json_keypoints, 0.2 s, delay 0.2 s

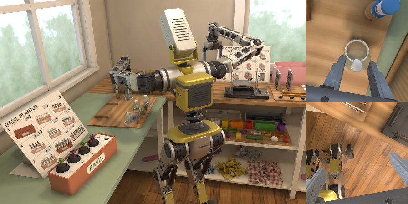R 281 -350 1117, 0 0 -100, 0 -100 0, 110. L 591 163 908, 0 0 -100, 81 -58 -1, 38. Base. Camera -1215 693 1583, 86 -34 -39, -39 -92 -6
{"right": {"points": [281.1, -350.2, 1236.7, 281.2, -284.9, 1116.8, 281.2, -414.9, 1116.6]}, "left": {"points": [591.2, 162.4, 1028.4, 614.5, 146.0, 908.3, 567.0, 179.9, 908.6]}, "base": [0.0, 0.0, 0.000]}

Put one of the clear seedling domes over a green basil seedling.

{"left": {"points": [591.3, 163.4, 1028.1, 599.4, 157.9, 908.0, 582.8, 169.7, 908.1]}, "base": [-0.1, 0.1, 0.000]}
